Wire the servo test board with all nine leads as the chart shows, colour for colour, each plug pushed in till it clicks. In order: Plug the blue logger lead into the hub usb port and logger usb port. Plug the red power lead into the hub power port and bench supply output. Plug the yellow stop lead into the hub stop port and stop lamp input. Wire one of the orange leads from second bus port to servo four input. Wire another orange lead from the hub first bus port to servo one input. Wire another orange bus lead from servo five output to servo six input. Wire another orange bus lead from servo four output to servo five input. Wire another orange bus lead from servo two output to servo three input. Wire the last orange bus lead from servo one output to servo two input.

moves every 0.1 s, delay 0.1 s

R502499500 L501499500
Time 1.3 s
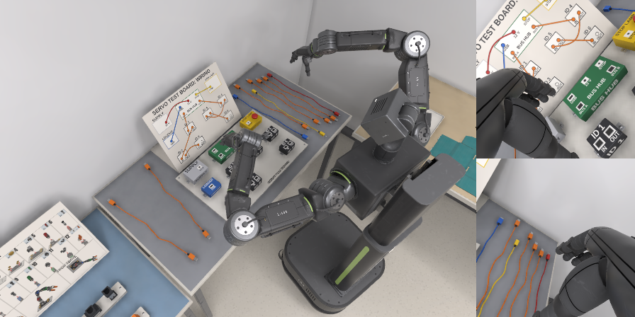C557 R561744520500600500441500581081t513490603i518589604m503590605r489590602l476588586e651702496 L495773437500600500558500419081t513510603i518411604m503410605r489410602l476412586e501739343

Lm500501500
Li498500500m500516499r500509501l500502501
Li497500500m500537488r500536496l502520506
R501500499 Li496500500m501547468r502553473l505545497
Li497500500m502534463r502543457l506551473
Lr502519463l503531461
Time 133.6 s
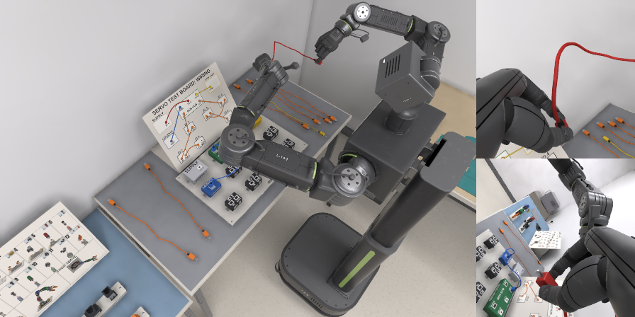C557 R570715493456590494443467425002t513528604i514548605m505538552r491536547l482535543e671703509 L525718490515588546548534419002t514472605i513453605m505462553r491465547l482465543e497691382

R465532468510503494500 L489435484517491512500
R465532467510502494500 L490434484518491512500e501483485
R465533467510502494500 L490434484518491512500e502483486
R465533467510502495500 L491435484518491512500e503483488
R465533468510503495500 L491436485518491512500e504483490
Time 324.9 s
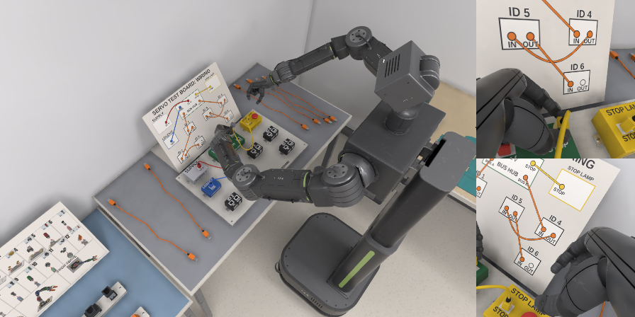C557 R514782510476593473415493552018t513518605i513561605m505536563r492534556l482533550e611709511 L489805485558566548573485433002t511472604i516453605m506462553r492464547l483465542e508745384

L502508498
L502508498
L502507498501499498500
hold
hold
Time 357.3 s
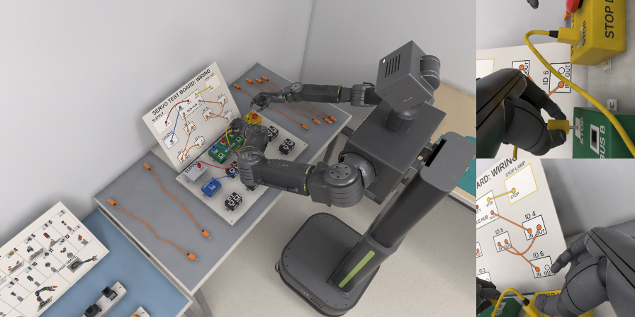C557 R516797512433535435430500572018t513518604i513561605m506537562r492534555l482533550e625759493 L490807486434574511509522403001t507471603i515453606m506462553r492464547l482465543e510739395

L500503496
hold
hold
L498502498
hold
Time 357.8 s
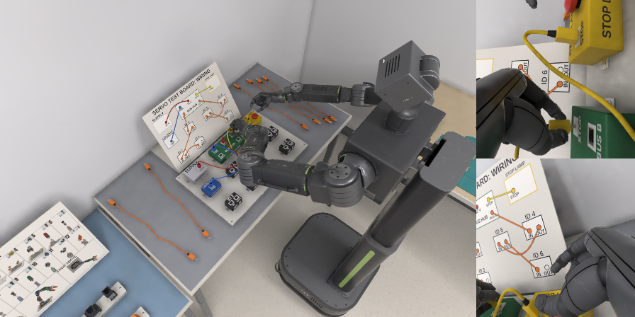C557 R516797512433535435430500572018t513518604i513561605m506537562r492534555l482533550e625759493 L490807486434575511509522403002t508471604i515453606m506462553r492464547l482465543e510740394

hold
hold
L499503498
R500499499
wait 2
Lt509473488i505529484
Lt510469484i506534479
L499502499t511468483
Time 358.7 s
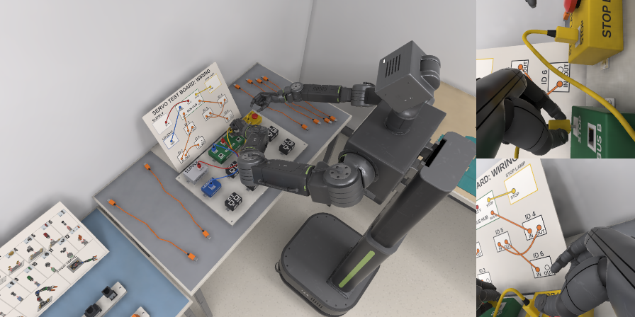C557 R516797512433535435430500572018t513518604i513561605m506537562r492534555l482533550e625759493 L490808486434575511509522403002t508471604i514453606m506462553r492464547l482465543e510740395

L499502499
hold
L499503499
L499505499
L499507498
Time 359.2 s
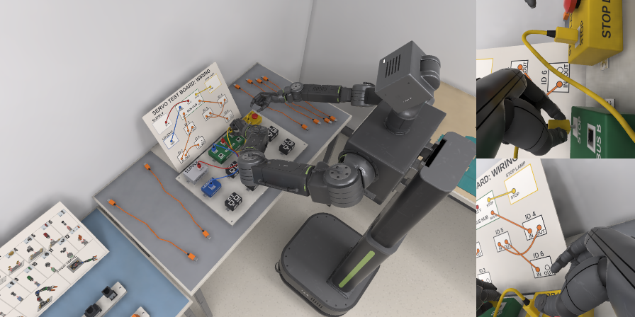C557 R516797512433535435430500572018t513518604i513561605m506537562r492534555l482533550e625759493 L490808486434575511509522403001t508471603i514453606m506462553r492464547l482465543e510740395

L499509498
L499510498
L498510499
L498510499
Lt511471485i507535477
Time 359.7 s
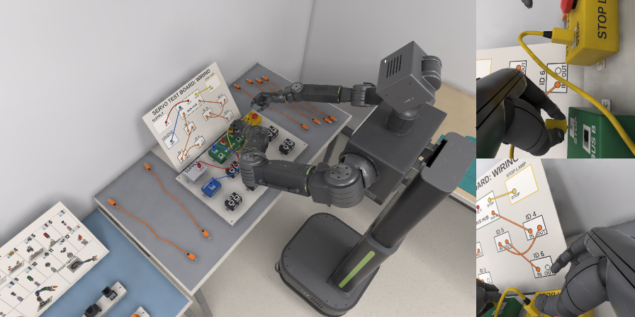C557 R516797512433535435430500572018t513518604i513561605m506537562r492534555l482533550e625759493 L491809486434574511509523403000t505469602i514452606m506462553r492464547l482465543e511741395

hold
hold
hold
Lt516472486i507533479
hold
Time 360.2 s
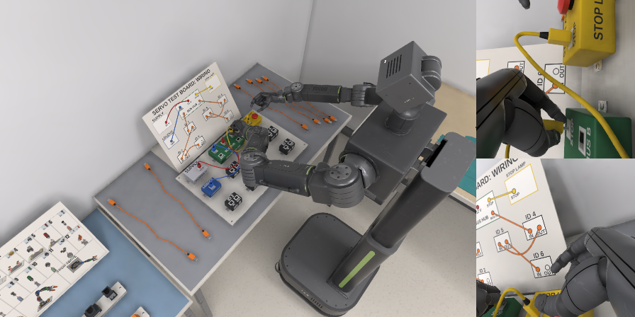C557 R516797512433535435430500572018t513518604i513561605m506537562r492534555l482533550e625759493 L491810486434574511509523403000t501468601i514454605m506462553r492464547l482465543e511741395

Lt509485495i503518492
L497504498t499500500i501500500
L497502497t500501500i500499500
L497499497t501501500i500499500
L497497497t502501500i500498500
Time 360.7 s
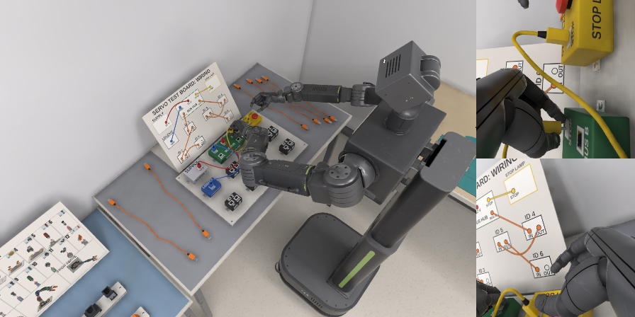C557 R516797513433535435430500572018t513518604i513561605m506537562r492534555l482533550e625759493 L491810486434575511509522403001t499471602i514452606m506462553r492464547l482465543e511741395

L498496498t501502500i500498500
Lt505509501i499491499m500502503r500501503l500500501
L501497499t508511502i499487498m500501503l501502503
Lt509507502i499490499m500500505r500502506l500502504
Lt507503501i500496500m500500505l500501502
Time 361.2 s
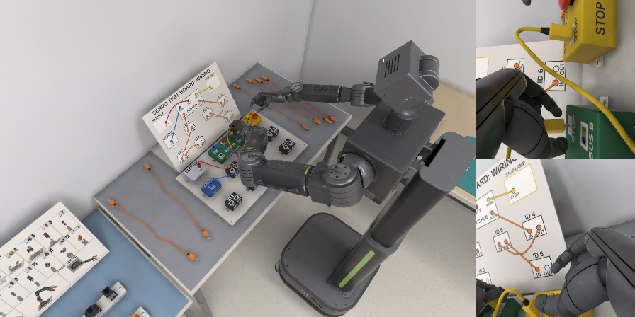C557 R516797512433535435430500572018t513518604i513561605m506537562r492534555l482533550e625759493 L490809486434575511509522403015t506480603i513441605m506463555r492465550l482466545e510741395

Lt504501501i500500501m499500505r500500503l500500501
Lt504500501m499501504r500500502l500500501
L500499499t504500501r500500502
L500497499t505500501l500500501
L500495500r500500501l500500501
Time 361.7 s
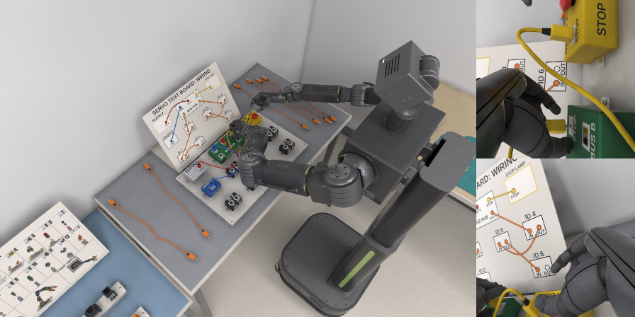C557 R516797512433535435430500572018t513518604i513561605m506537562r492534555l482533550e625759493 L490809486434575511509522403017t510481604i513439605m505464562r492466555l482467548e510741395

L500493500500500499500t505501501l500500501
L499493500500500497500t504501500l501500502
L499492499500499494500t500500499e495490501
L498493499499499489500t498500499
L498495499498499484500
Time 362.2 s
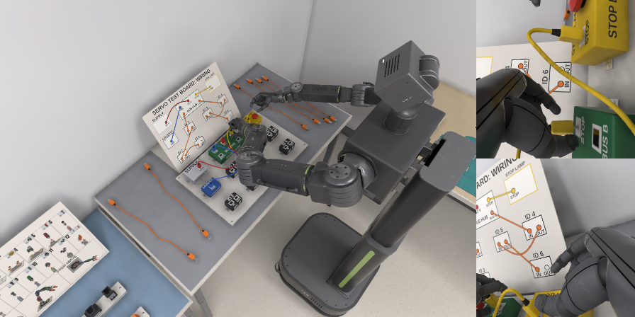C557 R516797512433535435430500572018t513518604i513561605m506537562r492534555l482533550e625759493 L490807486437577510510521403018t515482604i513439605m505464562r492466555l482467550e509739394

L497496499498499479500
L497496500498498477500
L497496500498498476500
L497496500498498476500
L497497499498498476500
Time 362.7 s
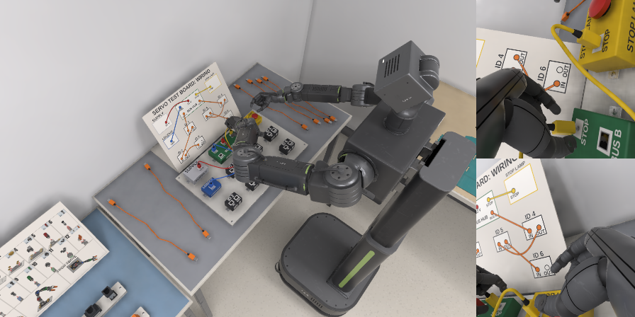C557 R516797512433535435430500572018t513518604i513561605m506537562r492534555l482533550e625759493 L489806486462592506518514403018t513482604i513439605m505464562r492466555l482467550e506733394

L497497499498498476500r500500501
L497497499498498476500
L496496500498498477500
L497496500499498480500e504495510
L498497500499499485500m500499501
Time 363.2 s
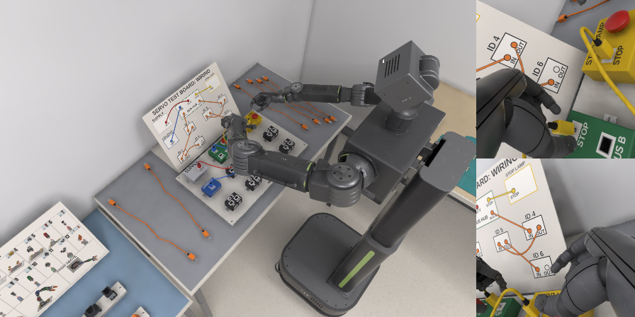C557 R516797512433535435430500572018t513518604i513561605m506537562r492534555l482533550e625759493 L489806486493600502523503403018t513482604i513439605m505464562r492466556l482467550e505727397

L499498499500499490500r499500500
L501499499500500494500
hold
hold
Lr501500500
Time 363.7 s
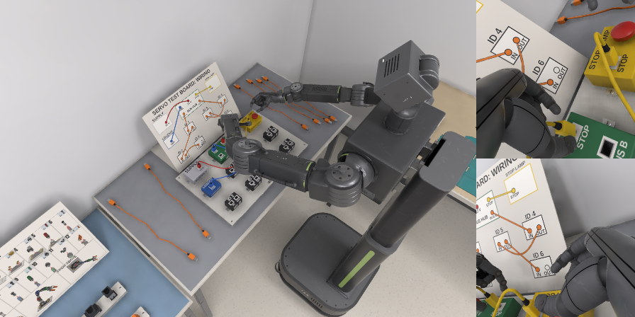C557 R516797512433535435430500572018t513518604i513561605m506537562r492534555l482533550e625759493 L488805486505600501524500403018t513482604i513439605m505463562r491466556l482467550e506727398

hold
hold
L501499498
hold
L502499497
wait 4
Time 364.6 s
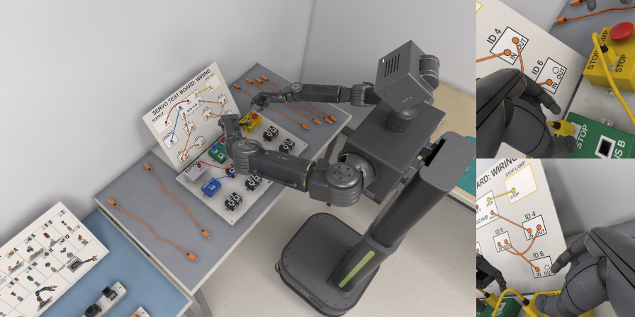C557 R516797512433535435430500572018t513518604i513561605m506537562r492534555l482533550e625759493 L489805486505600501524500403018t513482604i513439605m505463562r492466556l482467550e506727398

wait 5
L501499499
hold
hold
hold
L501499498500502500500
L501499498500505501500
L501499498500510503500
L502499498500514504500
L502499497500517505500
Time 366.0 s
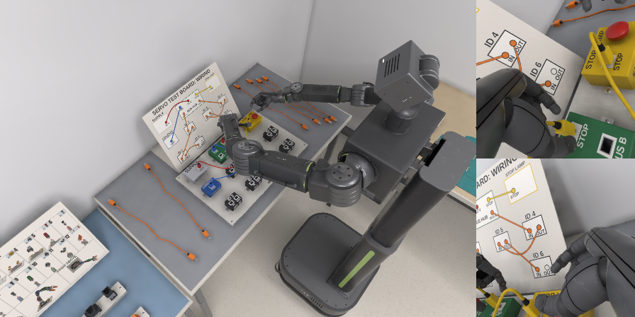C557 R516797512433535435430500572018t513518604i513561605m506537562r492534555l482533550e625759493 L489805486504600501518500402018t513482604i513439605m505463562r492466556l482467550e506728398

L502498497500519505500
L502498497500519505500
L502499497500518505500
L501499498500515504500
L501499498500511503500
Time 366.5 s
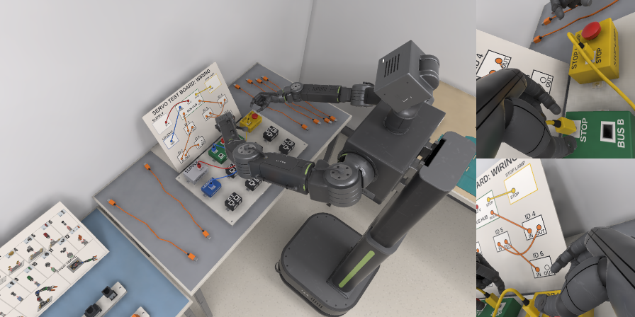C557 R516797512433535435430500572018t513518604i513561605m506537562r492534555l482533550e625759493 L489805485497600500492500400018t513482604i513439605m505463563r492466556l482467550e507732397

hold
L502498498500503501500
hold
hold
L501499499
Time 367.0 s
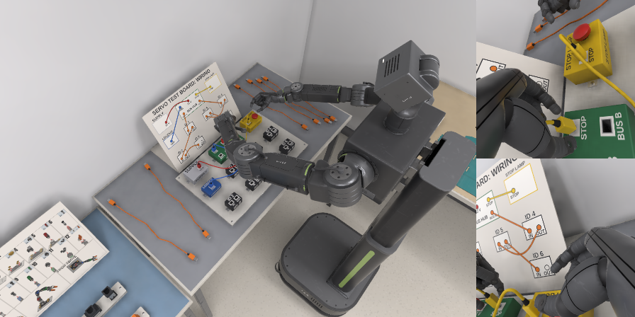C557 R516797512433535435430500572018t513518604i513561605m506537562r492534555l482533550e625759493 L489805485495600500485500401018t513482604i513439605m505463563r492466556l482467550e508733397

hold
Lm500501500
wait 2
Lt500496500i500505500
hold
Li500505500
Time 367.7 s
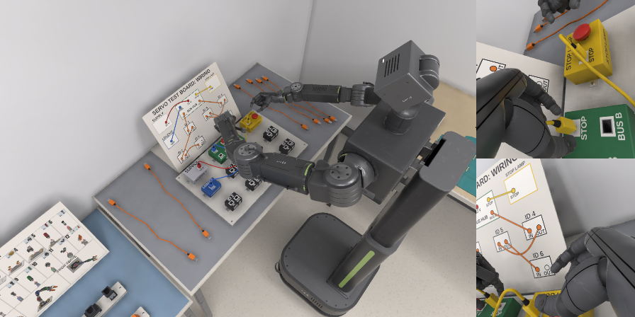C557 R516797512433535435430500572018t513518604i513561605m506537562r492534555l482533550e625759493 L489805485495600500485500401015t513480604i513442606m505464563r492466556l482467550e508733398

Lt500497500i500506500
Lt499497500i500506500
Lt499497500i500506500
Lt499497500i500506500
Lt500496500i501506500
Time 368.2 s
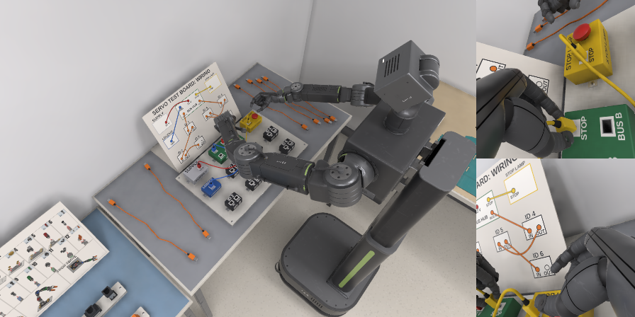C557 R516797512433535435430500572018t513518604i513561605m506537562r492534555l482533550e625759493 L489805485495600500485500401006t512476604i513450606m505464563r492466556l482467550e508733398

Lt500496500i500501499
Lt501497499i501507498
Lt502487496i503516494m500500498r500500498l500500499
Lt503478491i505525488m500500497l500500498
Lt503475489i505527485r500500497
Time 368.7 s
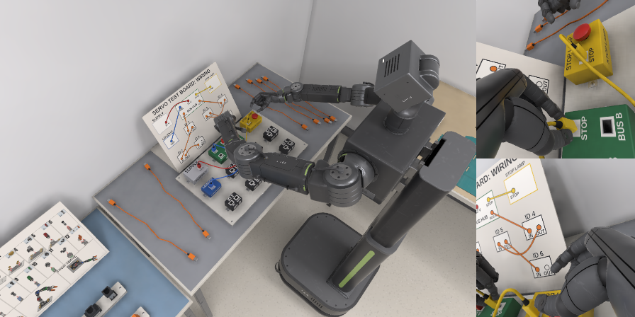C557 R516797512433535435430500572018t513518604i513561605m506537562r492534555l482533550e625759493 L489805485495600501485500401003t513473604i515453606m505464561r492466555l482467549e508733398

Lt503475489i504527485m500500497l501500498
Lt503475489i505527486r500500498l501500498
Lm500500497r500500498
Lr500500498l500500498
Lm500500497r499500498l500500498
Lt504473487i506530482r499500498
Lt504468484i507535479m500500498r500500498l500500498
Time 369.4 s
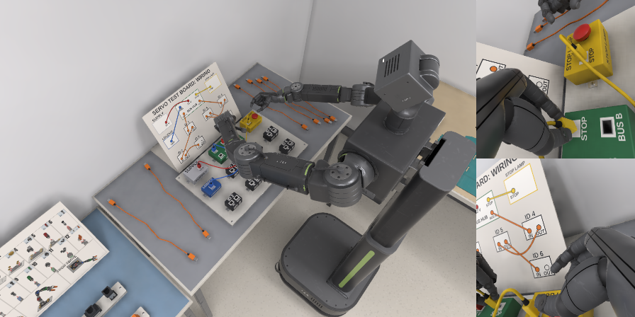C557 R516797512433535435430500572018t513518604i513561605m506537562r492534555l482533550e625759493 L489805486495600501485500401002t512473604i514453606m505464556r492466550l483467545e508733398

Lt505467483i508535478m500499498r500499498
Ll500499499
L501499498i508536477
L501500498
L502501498
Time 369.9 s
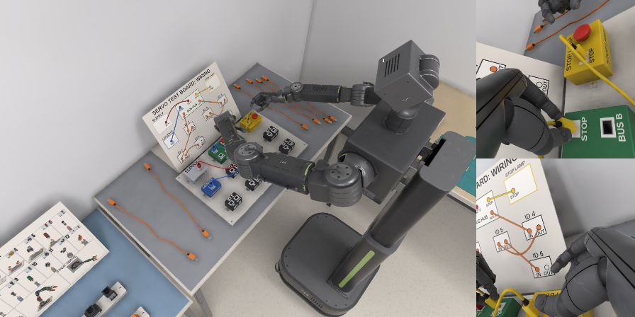C557 R516797512433535435430500572018t513518604i513561605m506537562r492534555l482533550e625759493 L489805486495600501485500401002t512472604i513453606m505463553r492466548l482466543e508733398

L501504498m500499499r500499499l500499499
L501506498
L501509498
L501510497
L501511497
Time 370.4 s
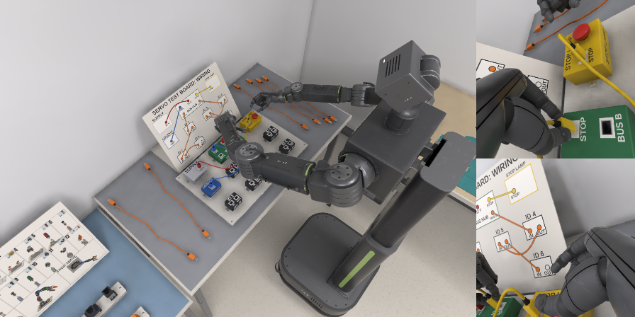C557 R516797512433535435430500572018t513518604i513561605m506537562r492534555l482533550e625759493 L489806486495600501485500401002t512472604i513453606m505462553r492465547l482465543e509734398

hold
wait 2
L501506497
hold
hold
R502492500t500499500i500501500 L501505497r500499500
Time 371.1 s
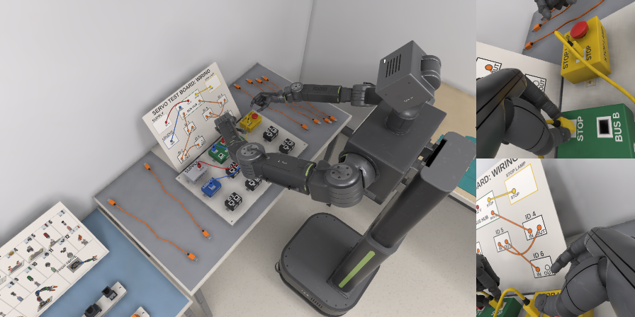C557 R516797512433535435430500572018t513518604i513561605m506537562r492534555l482533550e625759493 L489807486495600501485500401002t512472604i513453606m505462553r492465547l482465543e510735399

R505482501 L501503497t504475489i505528485m500500501r500500501l500500501
R510467503e522483521 L500502497t502495498i501505497m500502505r500501503l500501503
R515457504502499500500e528475527 L501501497t501510501i499487499m500501506r500502507l501503505
R520458502505496501500e529473526 L501500497t501513501i499484499m500501508l500501504
R523465500508492501500e526478519 L501497498t501515501i499483499m500500507l500500502
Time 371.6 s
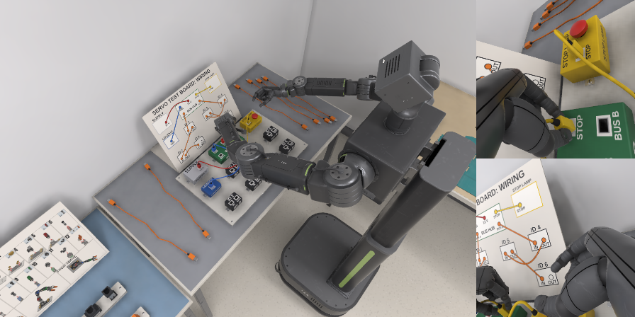C557 R519787514433536435430499572019t513517604i513562605m505537562r492534555l482533550e631755498 L489808485495600500485500401008t512476604i513447605m505463557r492466552l482467547e510735399

R526478497512487501500 L501491498t500507500i499492500m500501505r500500502l500500501
R527489495515484501500 L501486498t500502500i500499500m500500504l501501503e495490498
R528497494517482501500 L502479498t500499500e491485496
R528501493518482501500 L502472497m500500499e488480494
R528502493518482501500 L504461496e485474489
